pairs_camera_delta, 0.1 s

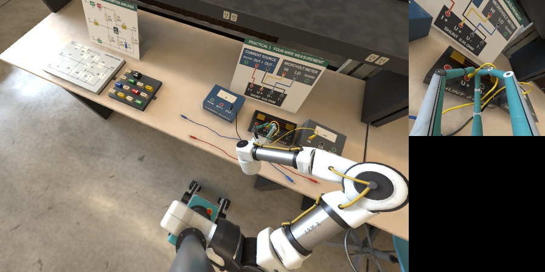R 344 -57 841, 54 -58 61, 84 38 -38, 5, tips 0 -12 199, 2 6 197, -6 6 198. Base. Camera 849, 0 -36 -93

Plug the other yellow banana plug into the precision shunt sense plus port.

position x=+0 y=+3 z=+6 rotation rx=-0.2 ry=-0.1 rz=+0.1 grip=+12 thumb thumb_x=+0 thumb_y=+20 thumb_z=-8 index index_x=-18 index_y=-15 index_z=-10 middle middle_x=+21 middle_y=-14 middle_z=-11
